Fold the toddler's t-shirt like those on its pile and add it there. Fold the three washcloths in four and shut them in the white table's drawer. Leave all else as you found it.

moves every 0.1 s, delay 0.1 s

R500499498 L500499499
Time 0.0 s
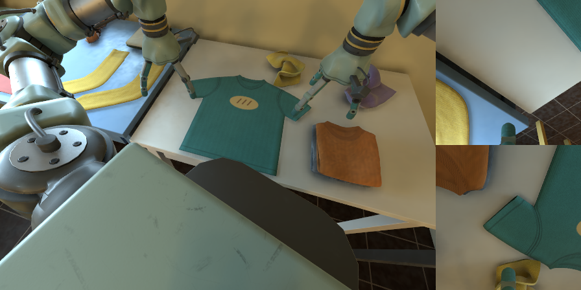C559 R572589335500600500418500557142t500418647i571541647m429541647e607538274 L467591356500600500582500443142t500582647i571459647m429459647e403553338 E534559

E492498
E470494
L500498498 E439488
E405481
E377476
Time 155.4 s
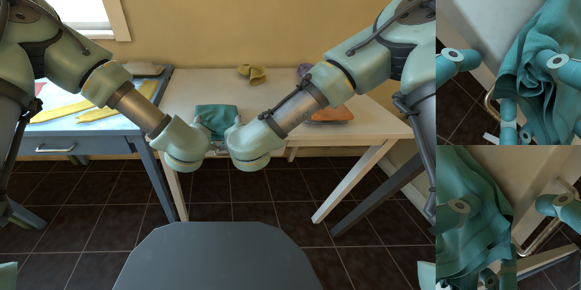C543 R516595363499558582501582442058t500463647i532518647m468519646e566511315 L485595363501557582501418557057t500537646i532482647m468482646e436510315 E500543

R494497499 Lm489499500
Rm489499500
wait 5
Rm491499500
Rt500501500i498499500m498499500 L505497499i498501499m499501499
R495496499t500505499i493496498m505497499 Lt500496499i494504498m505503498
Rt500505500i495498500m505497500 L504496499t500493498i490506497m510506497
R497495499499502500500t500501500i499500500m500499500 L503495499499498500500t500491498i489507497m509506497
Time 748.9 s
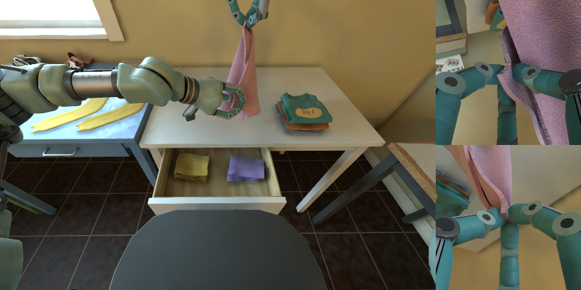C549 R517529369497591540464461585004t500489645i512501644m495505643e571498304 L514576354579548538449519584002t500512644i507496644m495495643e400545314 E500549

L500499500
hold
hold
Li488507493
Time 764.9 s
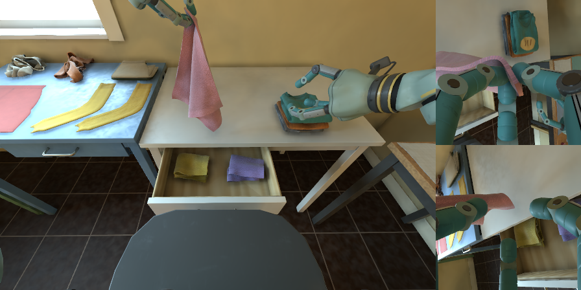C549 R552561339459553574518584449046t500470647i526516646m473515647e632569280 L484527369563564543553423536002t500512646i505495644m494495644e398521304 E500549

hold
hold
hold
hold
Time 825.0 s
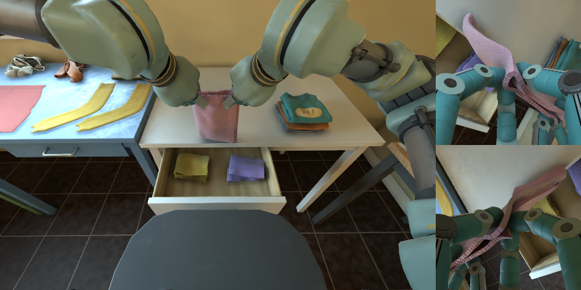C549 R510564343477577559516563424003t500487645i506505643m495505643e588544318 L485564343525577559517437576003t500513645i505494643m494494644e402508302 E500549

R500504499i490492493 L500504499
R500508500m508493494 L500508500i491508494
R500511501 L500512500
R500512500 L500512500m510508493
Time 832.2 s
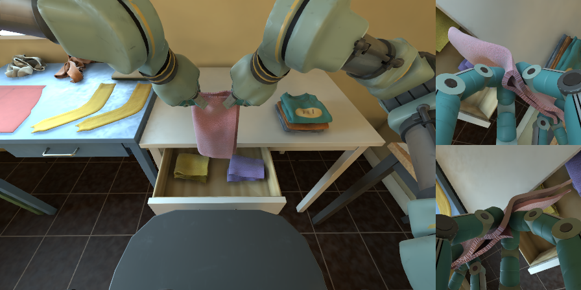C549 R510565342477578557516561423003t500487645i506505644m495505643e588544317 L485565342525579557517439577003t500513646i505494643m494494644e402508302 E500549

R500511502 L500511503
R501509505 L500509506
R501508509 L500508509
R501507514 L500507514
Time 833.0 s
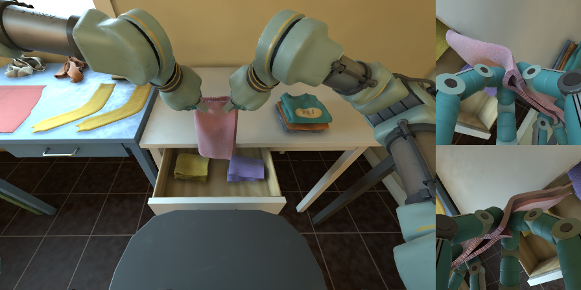C549 R510572349477579557516561422003t500487645i506505644m495505643e587554318 L485572349525579556517439577003t500513646i505494643m494494644e403515306 E500549

R500506519501500500500e494523501 L500506519
R500507518502500500500e492524501 L500506518502500500500
R500507518 L500507519502500500500
R500507519503500500500 L501507519503500500500
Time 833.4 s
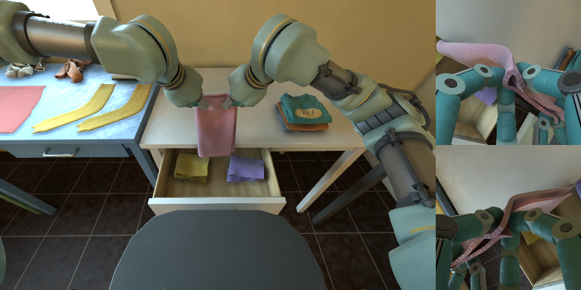C549 R511575358476579557517561423003t500487645i506505644m495505643e587561320 L486575358524578557517438577003t500513646i505494643m494494644e404519309 E500549

R500507519 L501507519503500500500
R500508519503500500500 L501508519503500500500
R501508518503500500500 L500508519
R500508518503500500500 L500508519503500500500
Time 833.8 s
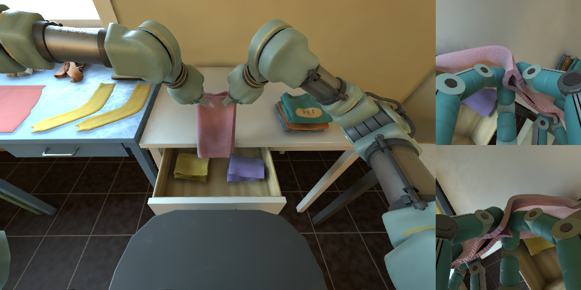C549 R510578363477577559516563424003t500487645i506505644m495505643e584567318 L486578363525577559518436575003t500513646i505494643m494494644e404523310 E500549

R500508518503500500500 L500508518
R500509518 L500509518503500500500
R501510518503500500500 L500510518503500500500
R500511518503500500500e491522497 L500511518503500500500
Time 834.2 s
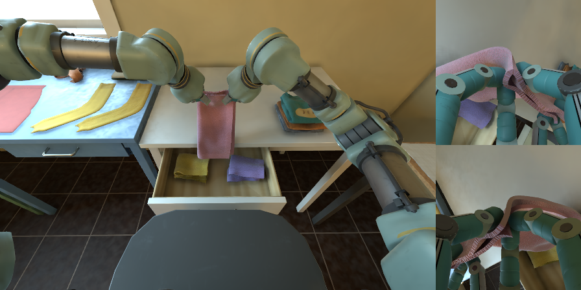C549 R511581370477575562516565426003t500487645i506505644m495505643e582573318 L486581370525575561518434573003t500513646i505494643m494494644e405527313 E500549

R500512517503500500500e491523496 L500512517503500500500
R500513517503500500500 L500513516503500500500
R500513516503500500500 L500513516503500500500
R500512516504500500500 L501513516503500500500
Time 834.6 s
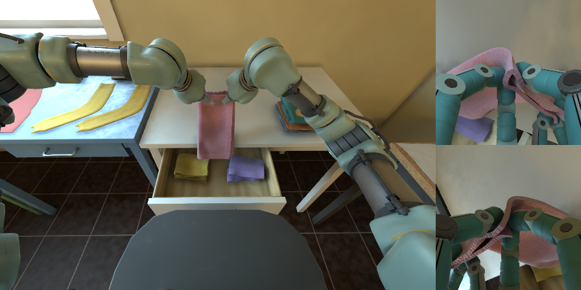C549 R511586377477573564517568428003t500487645i506505644m495505643e579580317 L486586377525573564518432571003t500513646i505494643m494494644e406533315 E500549

R500512516 L501512517503500500500
R501510516503500501500 L500510516503500500500
R501508516503500501500 L500508516503500500500
R501506515 L500505515503500500500
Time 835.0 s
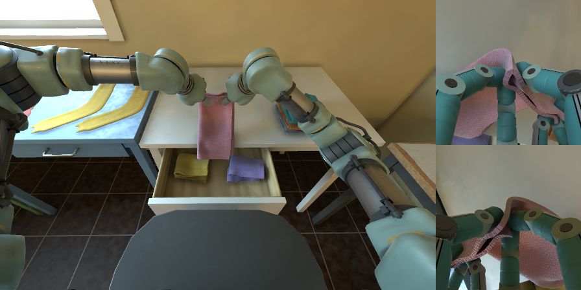C549 R511590383477571566517570430003t500487645i506505644m495505643e577584316 L486591383525571566518430569003t500513646i505494643m494494644e408538316 E500549

R500504515503500500500 L501504515
R500503514 L500503515502500500500
R500503514502500500500 L500503514502500500500
R500502513502500500500 L500503512502500500500
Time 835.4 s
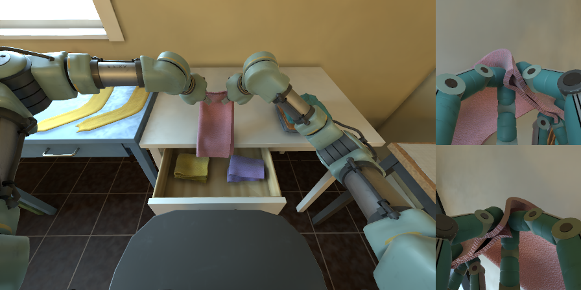C549 R511593389476569568516572433003t500487645i506505644m495505643e576586315 L486593389525569568518428567003t500513646i505494643m494494644e409541318 E500549

R500501511 L500502511
R500501508 L500501509502500500500
R500500505501501500500 L501500506
R500500503
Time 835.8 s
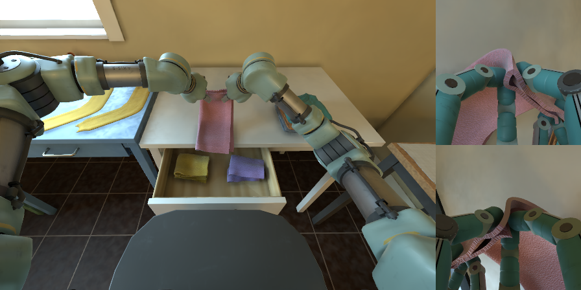C549 R511594393476568569516573434003t500487645i506505644m495505643e575586316 L486594393525568569518427566003t500513646i505495643m494494644e411543318 E500549

L500499501
hold
hold
hold
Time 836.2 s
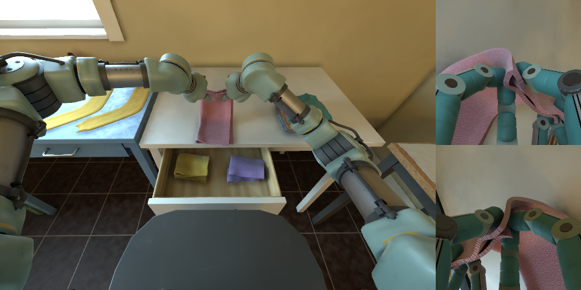C549 R511594394477568570516573434003t500487645i506505644m495505643e574586316 L486594394525568570518426565003t500513646i505495643m494494644e411543319 E500549

L500498498
L500499498
R500500497501500500500 L500500497
R500503496 L500503496501500500500
R500507494502500500500 L500507495502500500500
R500510493503500500500 L500511493503500500500
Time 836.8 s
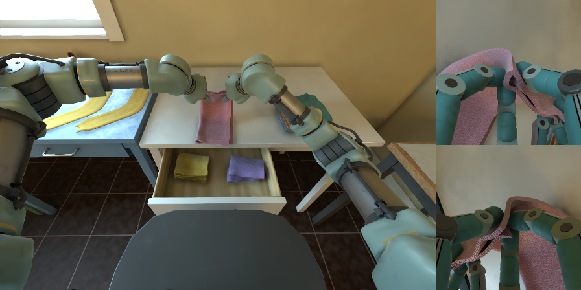C549 R511595394477567570516574434003t500487645i506505644m495505643e575587315 L486595394525567570518426565003t500513646i505495643m494494644e411544318 E500549

R500513492503500500500 L499513492503500500500
R499514491503499500500e502518491 L499514491503500500500
R500514491504500500500 L499514491503500500500
R500512490504500500500 L500513489504500500500
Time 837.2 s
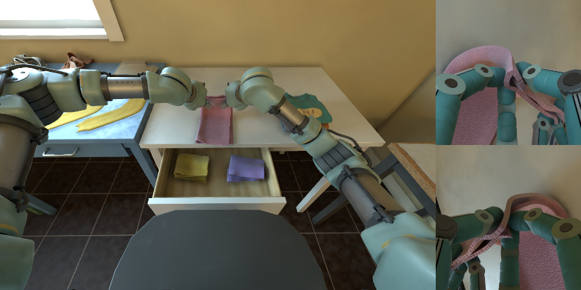C549 R511600391477565572516576437003t500487646i506505644m495505643e576591313 L486600392525565572518424562003t500513646i505495643m494494644e409548318 E500549

R500510488504500500500 L500511488
R499509486 L500509486503500500500
R500507485503500500500 L500507485503500499500
R500506484 L500506483503500500500
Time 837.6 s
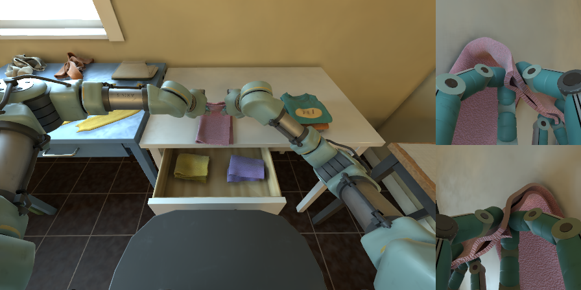C549 R510604388477562575516579440003t500486646i506505644m495505643e577597310 L485604388525562574518422559003t500513646i505495643m494494644e408552318 E500549

R500505482503500500500 L501505482503500500500
R500506481503500500500 L501505481503500500500
R500505481 L500505481
R500505482502500500500 L500505482502500500500
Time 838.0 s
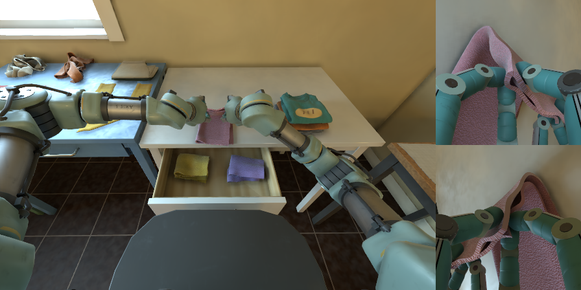C549 R510606382477559577516581443003t500486646i506505644m495505643e579601307 L486606382525559577517419557003t500513646i505495643m494495644e406556317 E500549

R500505482502500500500 L500505483502500500500
R500506482 L500506483502500500500
R500507483501500500500 L500506483
R500506483 L500506484
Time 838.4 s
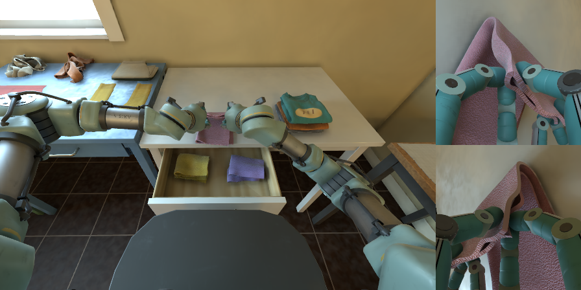C549 R510608376477558578516582445003t500486646i506505644m495505643e581604304 L485609377525557578517418555003t500513646i505495643m494495644e404559316 E500549

R500507483 L500506485
R500506484 L500506485
R499506484 L499507485
R499507483 L499507484
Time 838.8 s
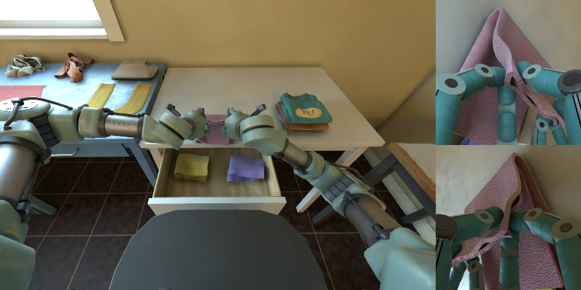C549 R510611371477557579516582445003t500486646i506505644m495505643e582607301 L485611372525557578517418555003t500513646i505495643m494495644e403561315 E500549

R499507483e499511491 L499507485
R499507483 L499506485
R499507484 L499507485
R499506484 L500507485
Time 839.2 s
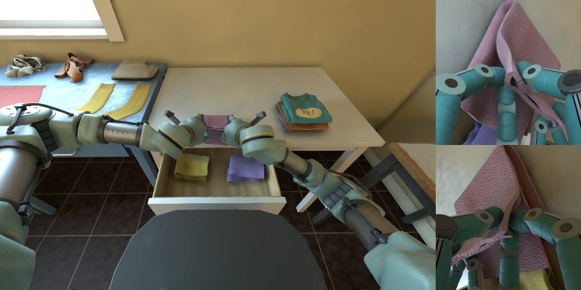C549 R510614366477557578516582445003t500486646i506505644m495505643e582611298 L485614367525557578517418555003t500513646i505495643m494495644e402564315 E500549

R500506485 L500506486
R500505487 L500504488
R500504490 L499503491
R500502493 L500502493
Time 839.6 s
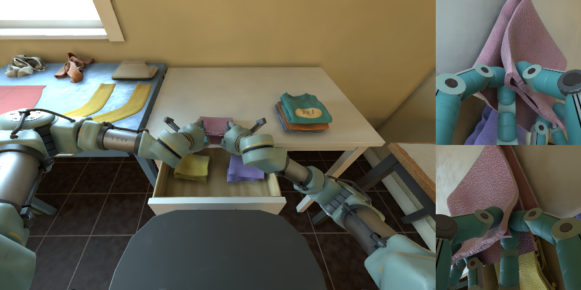C549 R509616361477558578516582445003t500486646i506505644m495505643e582614295 L485616363525557578517418555003t500513646i505495643m494495644e402567314 E500549

L500501496
hold
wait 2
R500499499 L500499499
R500500499 L500500499
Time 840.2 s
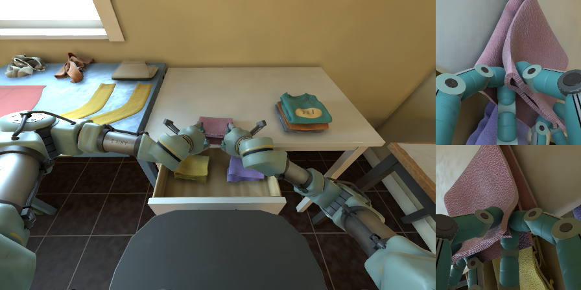C549 R509617360477558578516582445003t500486646i506505644m495505643e582615295 L484617362525557578517418555003t500513646i505495643m494495644e402568314 E500549

R500501499 L500501499
R500503499 L500503499
R500504499 L500504499
R500504498 L501505498
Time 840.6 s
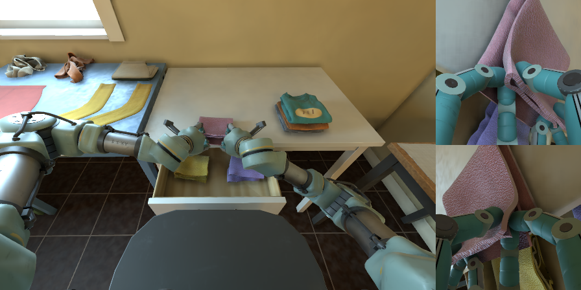C549 R509618360477557578516582445003t500486646i506505644m495505643e583615294 L484618362525557578517418555003t500513646i505495643m494495644e402568314 E500549

R500504498 L501504498
R500503497 L501503496
R500502496 L500502495
R500500494 L500501493
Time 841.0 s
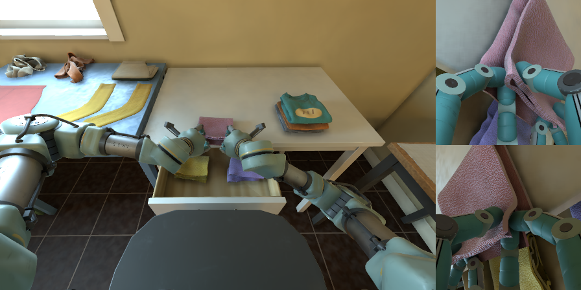C549 R509620360477557579516582445003t500486646i506505644m495505643e583615293 L484620361525557578517418554003t500513646i505495643m494495644e402570313 E500549

R500499493 L500500493
R500499493 L500499492
R500499493 L500499493
R500499494 L500499493
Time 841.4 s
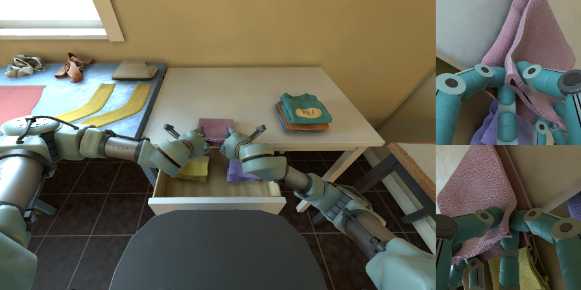C549 R510619359476557578517582445003t500486646i506505644m495505643e584616295 L485620360524557578517418555003t500513646i505495643m494495644e403570314 E500549

R500499494 L500499493e501498501
R500499494 L500499493
R500499495 L500499495
R500499496 L501499496
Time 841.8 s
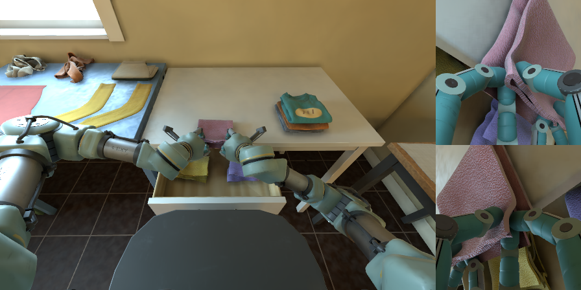C549 R509620356477557578516582445003t500486646i506505644m495505643e583617292 L484620357525557578517418555003t500513646i505495643m494495644e402570313 E500549

hold
hold
hold
R500496499 L500497499t500488494
R500495499t500508496i495495496m504496497 L500495499t500492496i496505497m505505496
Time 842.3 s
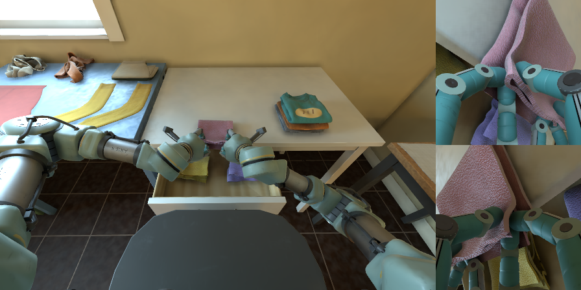C549 R509620355477557578516582445003t500486646i506505644m495505643e583617292 L484620357525557578517418555003t500513646i505495643m494495644e402571313 E500549

R500493499t500498500i505501501m493502502 L500494499t500502499i506499501m495499501
R501494499t500492501i512505503m487506504 L500494499t500508500i513495503m488495503
R501494499t500492501i513506503m486506504 L500494499t500508500i514494503m487494503
R500495499t500493501i511505503m489505503 L500495499t500507501i513494503m488494503
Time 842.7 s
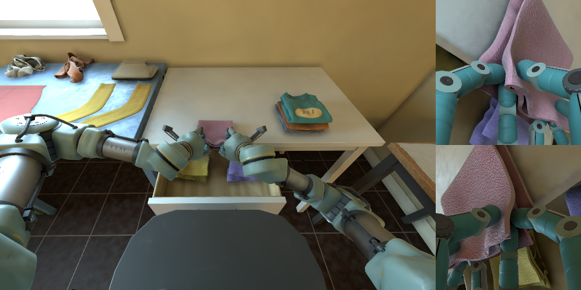C549 R509618355477558578516582445016t500482646i512507645m488508645e583617292 L484618357525557578517418555015t500518646i512493645m488492645e402570313 E500549

Rt500498500i505503501m495502501 Lt500503501i507497502m495498501
Ri501501500m499501500 Li504498501
Lt500499500
Lm501500500
hold
Li500499501
Li500499500
hold
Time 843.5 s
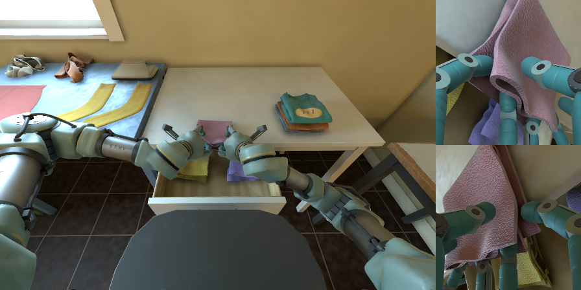C549 R509618355477557578516582445029t500478647i519511647m481511647e582616293 L484618357525557578517418555029t500522647i520488647m481489647e402569313 E500549

R501499497 L500499497i499500500
R501499495 L500499495
R501499492 L499499491
R501499489 L499499489
R502499486 L499499486
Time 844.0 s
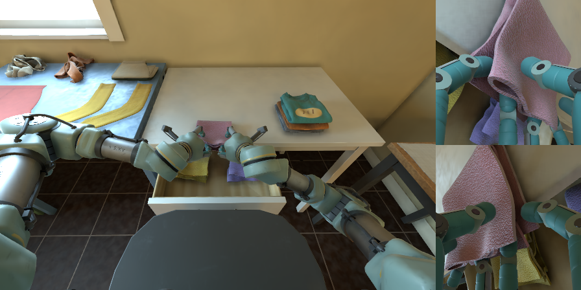C549 R509618354477557578516582445029t500478647i519511647m481511647e582617292 L484618355525557578517418554029t500522647i519489647m481489647e401569313 E500549

R503499484 L498499485
R504498484 L497498484
R505497485 L495497484
R505496486 L495496486
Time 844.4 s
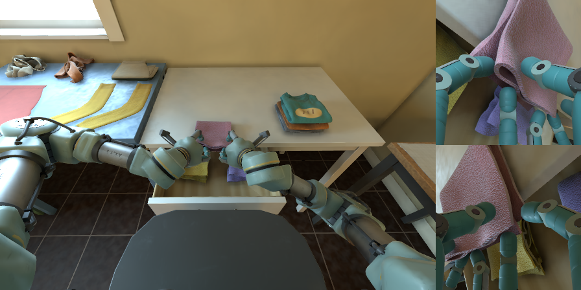C549 R510618349477557578516582445029t500478647i519511647m481511647e583619290 L483618350525557578517418555029t500522647i519489647m481489647e401571313 E500549

R505496487 L495496487
R504496490 L497496490
R503497492 L498497492
hold
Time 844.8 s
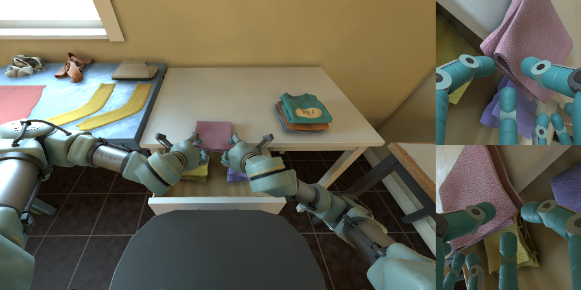C549 R512617345477557578516582445029t500478647i519511647m481511647e584620288 L482617346525557578517418555029t500522647i519489647m481489647e399572312 E500549

hold
hold
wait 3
B495498500
B484495500
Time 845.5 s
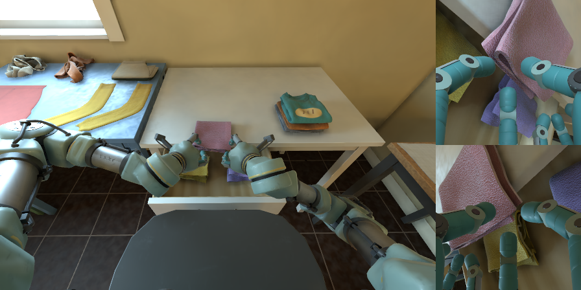C549 R512617344477558578516582445029t500478647i519511647m481511647e584620288 L481617346525557578517418555029t500522647i519489647m481489647e399572312 E500549

B470490499
B458486499
L502496494 B448483499
B442482499
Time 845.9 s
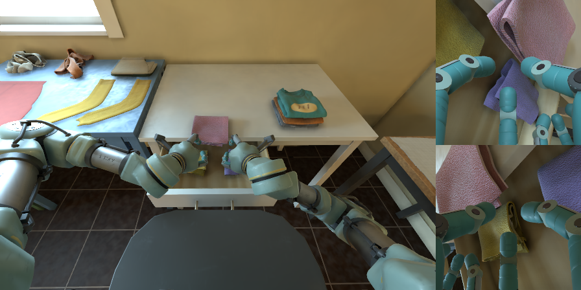C550 R514616341478558579516582444029t500478647i519511647m481511647e586619283 L483616342526557578518418555029t500522647i519489647m481489647e401571308 E500549

B441481499
B445482499
B453484499
B463488500
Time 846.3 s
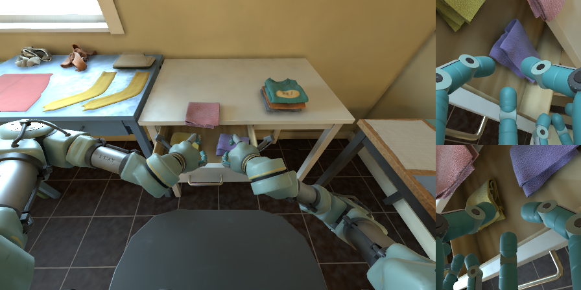C548 R513613342476557579516582445029t500478647i519511647m481511647e585617287 L483613343525557578517418554029t500522647i519489647m481489647e400569309 E500549

B476492500
B489497500
hold
hold
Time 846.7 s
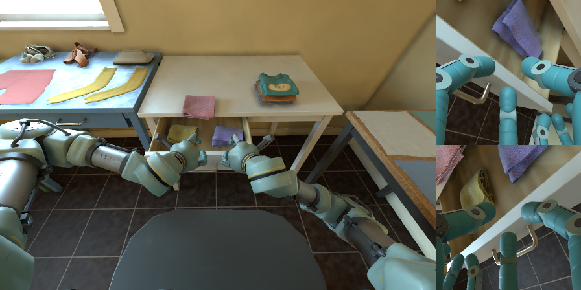C549 R508615346476557578517582445028t500478647i519511647m481511647e580618291 L477615347524557579517418554029t500522647i519489647m481489647e395570313 E500549

hold
hold
hold
hold
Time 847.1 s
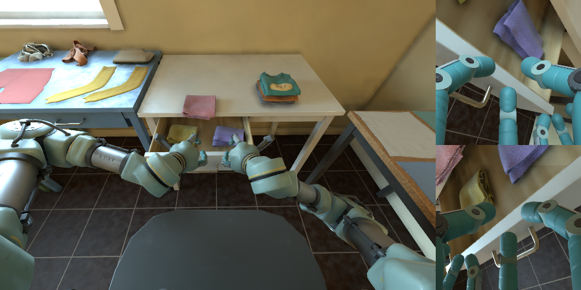C550 R511615348477558579516582445028t500478647i519511647m481511647e583618291 L480615349526557578518418554029t500522647i519489647m481489647e398570315 E500549

hold
hold
R503498500 L500499502500499500500t500508500i507496500m493496500
R506496500 L500499504501498500500t500517500i514492500m486492500
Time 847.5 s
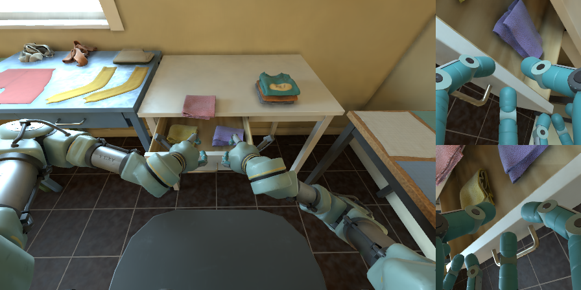C549 R513615344476558578517582445028t500478647i519511647m481511647e585618288 L482615345525557578517418555029t500522647i519489647m481489647e400570310 E500549

R511495501 L500499508501497500500t500524500i520489500m479488500
R515494503 L500499511502496500500t500519500i517490500m483490500
R519493505 L500499516502495500500
R521492506 L500500518503494500500
